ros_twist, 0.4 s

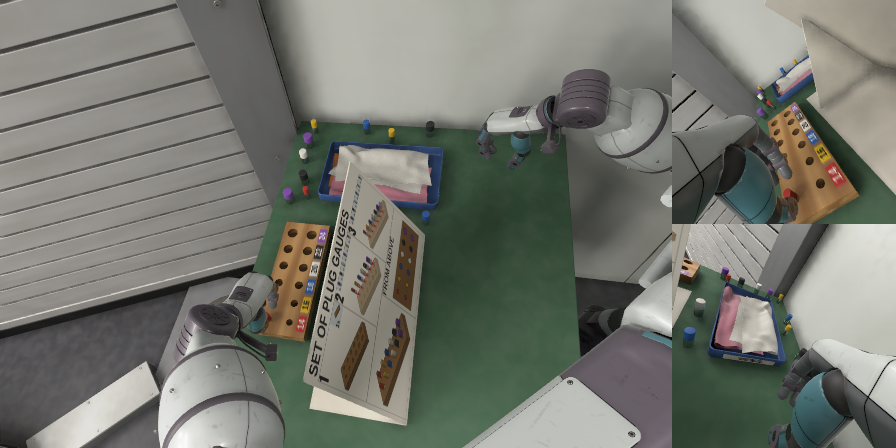R 442 -101 88, 0 -1 -100, 100 9 0, 36, tips 21 29 154, 30 86 154, 6 86 154. L 556 529 74, 9 1 -100, -61 79 -4, 26, tips 21 -35 153, 30 -81 155, 6 -81 155. Base. Camera 122 564 945, 47 -27 -84, -68 -72 -14

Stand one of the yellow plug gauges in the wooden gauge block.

right_twist: {linear: {x: 0.000, y: 0.000, z: 0.000}, angular: {x: 0.00, y: 0.00, z: 0.00}}
right_gripper: {position: 0.036}
right_thumb: {thumb_x: 0.000, thumb_y: 0.000, thumb_z: 0.000}
right_index: {index_x: 0.000, index_y: 0.000, index_z: 0.000}
right_middle: {middle_x: 0.000, middle_y: 0.000, middle_z: 0.000}
left_twist: {linear: {x: 0.023, y: -0.017, z: 0.061}, angular: {x: 0.00, y: 0.00, z: 0.00}}
left_gripper: {position: 0.026}
left_thumb: {thumb_x: 0.000, thumb_y: 0.000, thumb_z: 0.000}
left_index: {index_x: 0.000, index_y: 0.000, index_z: 0.000}
left_middle: {middle_x: 0.000, middle_y: 0.000, middle_z: 0.000}
cmd_vel: {linear: {x: 0.000, y: 0.000}, angular: {z: 0.000}}
